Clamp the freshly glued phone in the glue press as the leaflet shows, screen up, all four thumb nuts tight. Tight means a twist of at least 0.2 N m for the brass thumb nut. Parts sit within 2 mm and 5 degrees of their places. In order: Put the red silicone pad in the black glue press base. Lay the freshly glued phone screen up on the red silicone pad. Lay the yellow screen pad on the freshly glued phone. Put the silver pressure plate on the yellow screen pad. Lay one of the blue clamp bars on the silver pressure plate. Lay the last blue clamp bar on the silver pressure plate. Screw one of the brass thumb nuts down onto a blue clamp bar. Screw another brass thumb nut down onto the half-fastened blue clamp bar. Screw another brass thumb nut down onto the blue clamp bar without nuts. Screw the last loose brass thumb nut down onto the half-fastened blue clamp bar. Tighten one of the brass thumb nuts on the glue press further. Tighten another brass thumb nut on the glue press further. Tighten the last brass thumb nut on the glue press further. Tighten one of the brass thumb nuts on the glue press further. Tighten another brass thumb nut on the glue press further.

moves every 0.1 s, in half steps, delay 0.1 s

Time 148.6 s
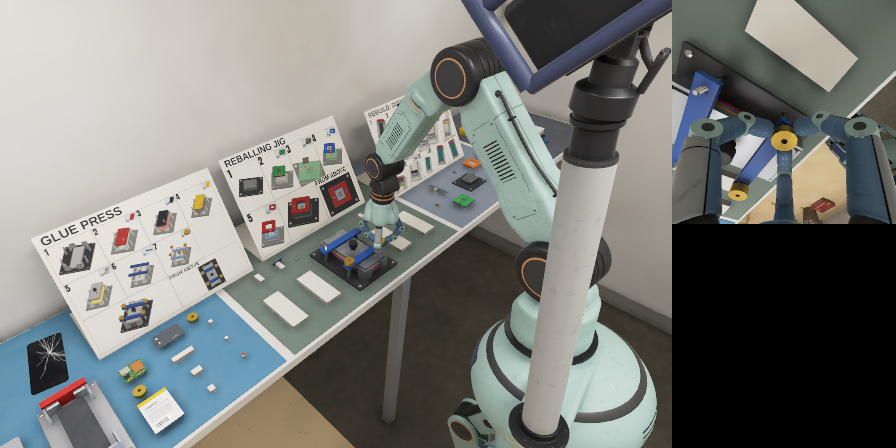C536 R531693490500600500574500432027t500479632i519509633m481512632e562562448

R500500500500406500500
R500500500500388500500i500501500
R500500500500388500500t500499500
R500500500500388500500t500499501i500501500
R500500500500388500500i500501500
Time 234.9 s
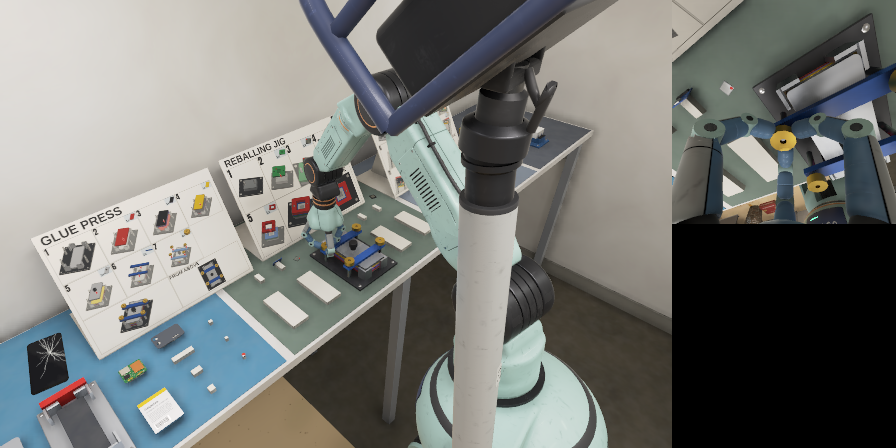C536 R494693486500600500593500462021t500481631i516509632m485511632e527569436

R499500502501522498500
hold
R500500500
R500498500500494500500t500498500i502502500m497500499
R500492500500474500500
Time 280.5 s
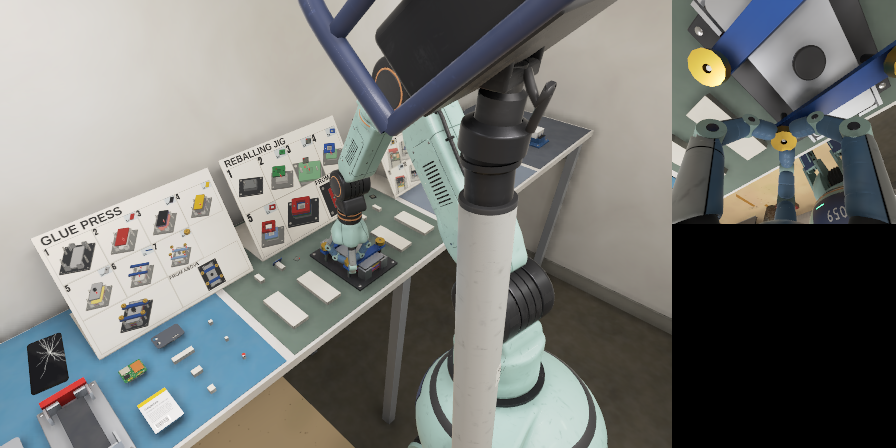C536 R510693470500600500586500449019t500483631i516505631m487512632e534559428

Ri476499484m517480482
hold
R499498502500502500500i480493486m515480483
hold
R499496502500504500500
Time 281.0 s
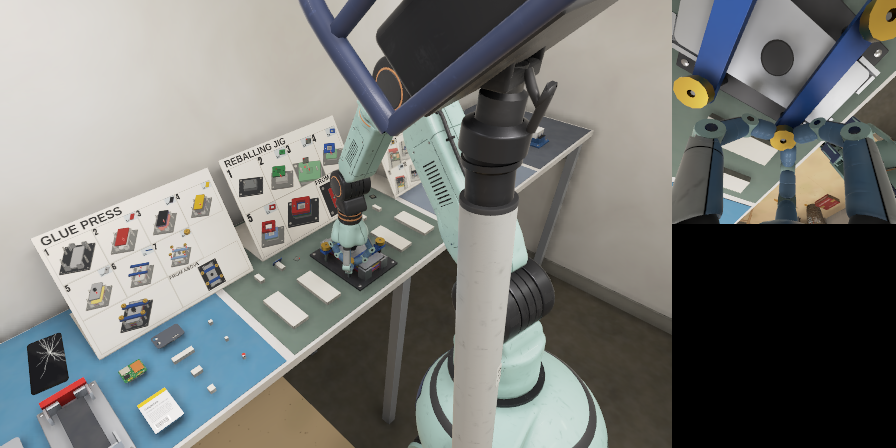C536 R510693470500600500574500433019t500482631i512512630m489512631e534559428

R499498502500522500500
R499498502500536500500t500514490i482491487m514479483
R499498502500528500500
hold
hold
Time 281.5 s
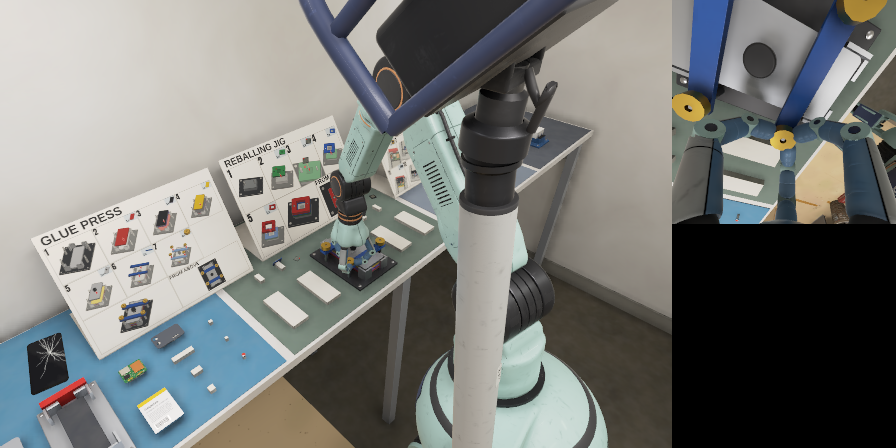C536 R510693470500600500561500421019t500482631i512512631m488512632e534559428

Rt500511493i487493491m514485487
Rt500504498i495497498m504494497
Rt500499500i500501500m499500500
Rt500497500i502502500m497501500
Rt500496499i502502499m497501499
R500500500
Rt500499500
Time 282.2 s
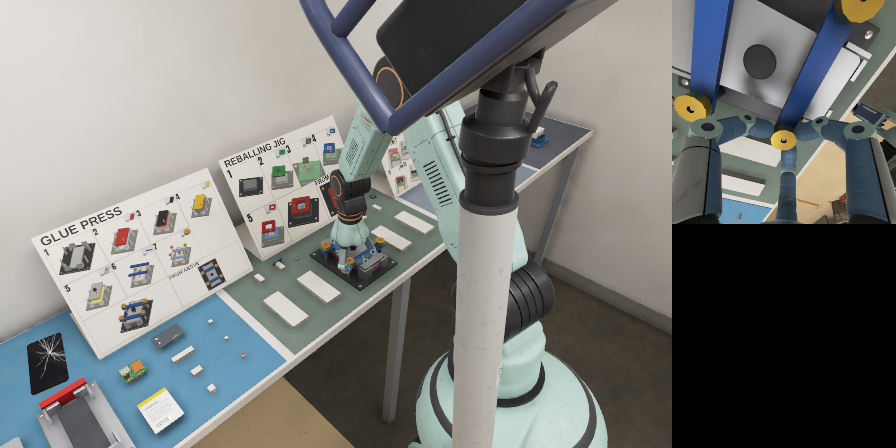C536 R510693470500600500560500420025t500478631i515513631m486515632e534559428

Rt500501500m499499500
R500500500500492500500
R500500500500452500500t500501500
R500500500500410500500
R500500500500388500500i501500500m498501500
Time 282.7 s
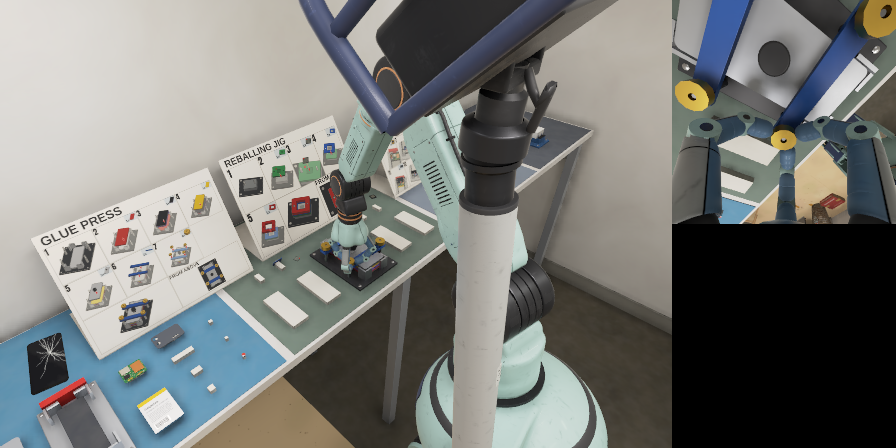C536 R510693470500600500578500438026t500478631i515514631m484514632e534559428

R500500500500386500500t500499501i503499501m497499500
R500500500500384500500
R500500500500386500500
R500500500500384500500i502499501m498499501
R500500500500384500500t500500501
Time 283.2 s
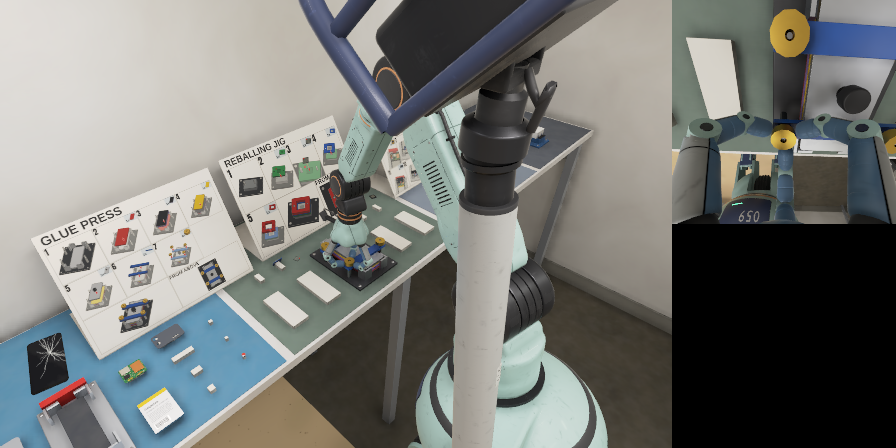C536 R510693470500600500592500539029t500477632i518512631m482513632e534559428

R500500500500384500500
R500500500500384500500
R500500500498386499500m500499500
R500500500498394499500t500505500i497498501m504497500
R500500500500432500500
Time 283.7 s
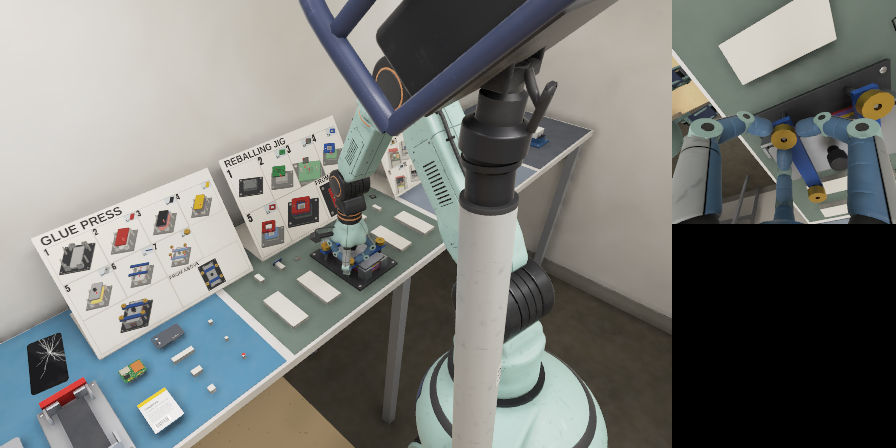C536 R510693470500600500508500600029t500478633i519512632m480512633e534559428

Rt500505500i496497500m504497500
Rt500499500i500499500m502499500
Rt500505496i492495494m508495494
Rt500512492i484490487m516491487
R500500500500508500500t500517488i478487481m521488481
R500498500500544500500t500515489i480488483m520488483
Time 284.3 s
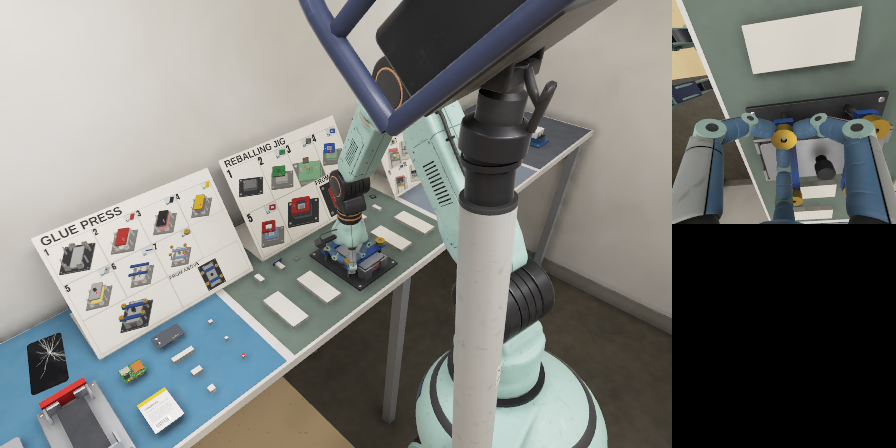C536 R510693470500600500489500599021t500482632i516510632m485509632e534559428

R500498500500586500500t500515490i481488484m519488484
R500496500500606500500
R500496500500602500500i478492484m515484485
R499496502502564501500i476495484m512481486
R499498502500524500500m511479486
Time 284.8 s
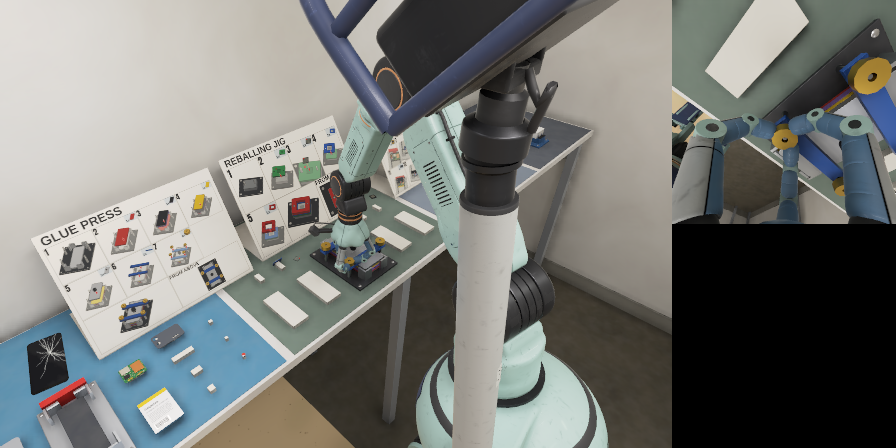C536 R510693470500600500556500583020t500482632i518503631m491515631e534559428

R501496498500506500500i478500486m512477484
hold
Ri478501487m512476484
Rt500512492i483498489m512482487
Rt500504498i494500497m505495497
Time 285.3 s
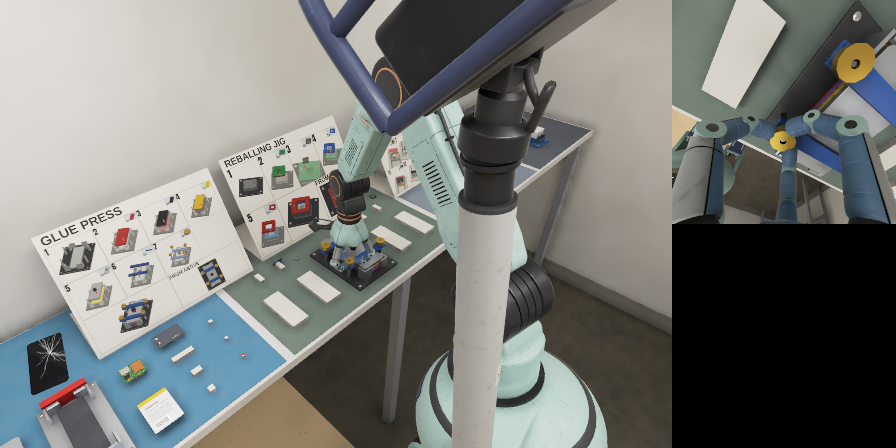C536 R509693470500600500565500576018t500482632i516502631m488513631e534559428

Rt500499500i500501500m501502500
Rt500497500i502502500m499503500
Rt500495500i503503499m497503499
Rt500493500i505507500m493501500
Rt500496500i505508500m492499500
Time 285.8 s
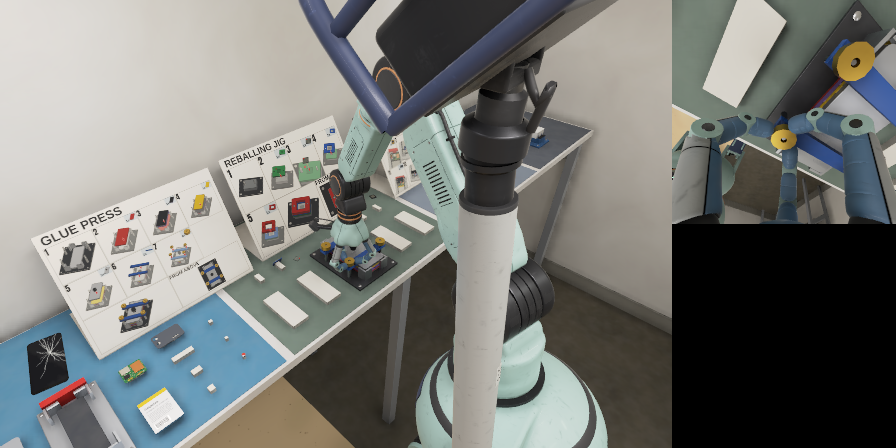C536 R510693470500600500565500576027t500478632i520503631m486516631e534559428

Ri502508501m494497501
R500498500
R500480500i499502501
R500456500
R501434498m500499500
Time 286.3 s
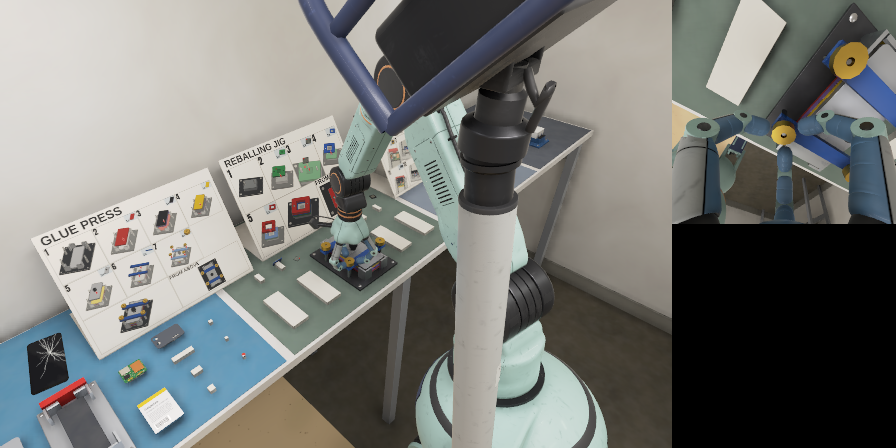C536 R510690470500600500565500576035t500475632i522512632m479513632e535558427

R503420495t500494500i505503500m494502500
R509414487t500490506i512508510m487507510
R516416474t500487509
R523422460i508505507
R530430450t500496504
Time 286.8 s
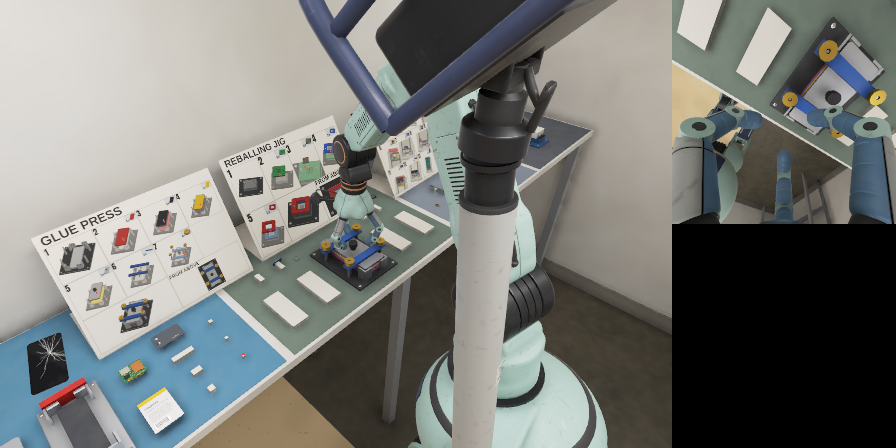C536 R512668466499600500565500576060t500463639i533519641m467519641e543547413

R533440445t500497502
R532448447t500499501
R525460457t500500499
R518472471t500500499
R508486486
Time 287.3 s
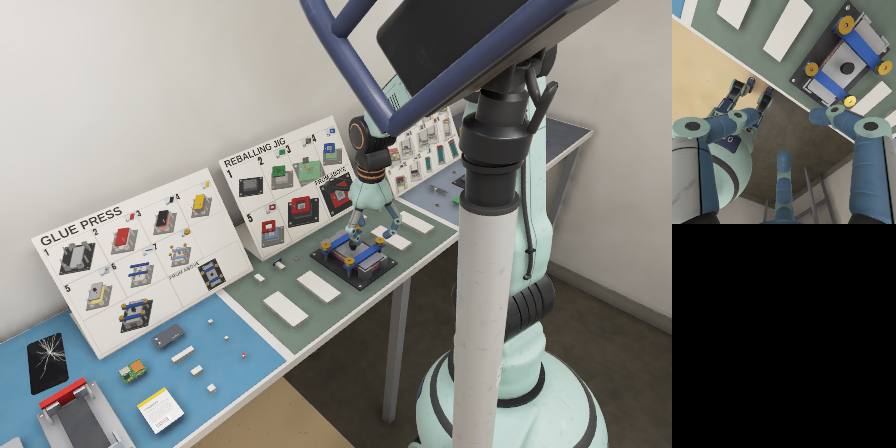C536 R521654452499600500565500576064t500461642i535520642m466520642e554539394

hold
hold
hold
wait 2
R500502500
hold
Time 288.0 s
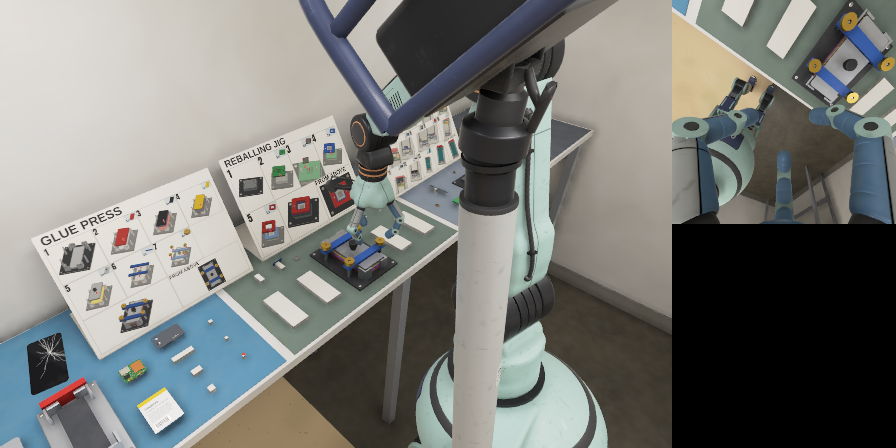C536 R521653451500600500565500576064t500460642i535520642m466520642e556539392

hold
hold
hold
hold
hold
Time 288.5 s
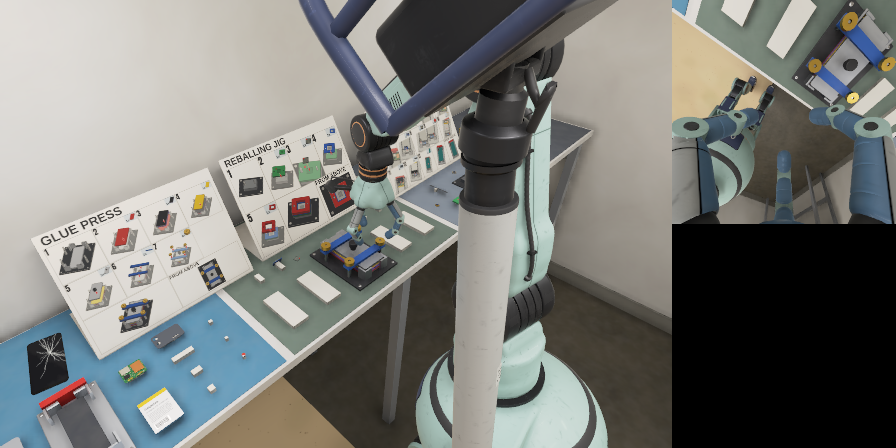C536 R521653451500600500565500576064t500460642i535520642m466520642e556539392

hold
hold
hold
hold
hold
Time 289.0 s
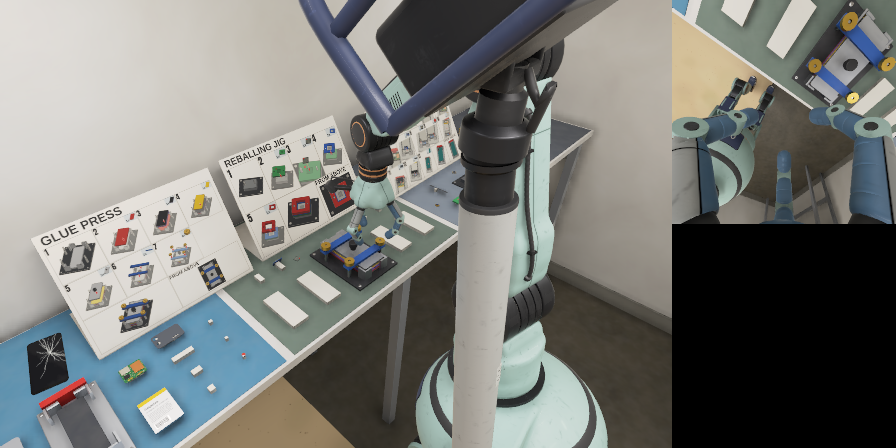C536 R521653451500600500565500576064t500460642i535520642m466520642e556539392

done
